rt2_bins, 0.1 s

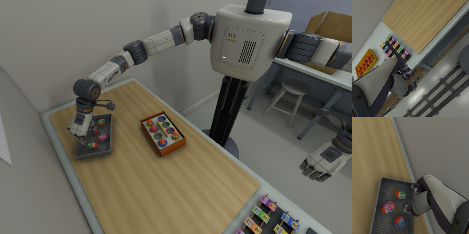R 702 -424 96, -10 -25 -96, 95 25 -16, 25, tips 15 19 124, 15 74 125, 7 43 74, -10 40 66, -21 39 59. L 391 399 138, -27 16 -95, -82 48 31, 18, tips 15 -30 124, 21 -63 126, 4 -63 125, -13 -64 122, -28 -66 109. Base. Camera 897 130 688, -61 -35 -71, -52 86 2

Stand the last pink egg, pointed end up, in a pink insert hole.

0 126 128 130 134 130 106 189 128 128 128 128 128 128 128 128 128 128 128 128 128 128 128 128 128 128 128 128 128 207 128 128 128 128 128 128 128 128 128 128 128 128 128 128 128 128 128 128
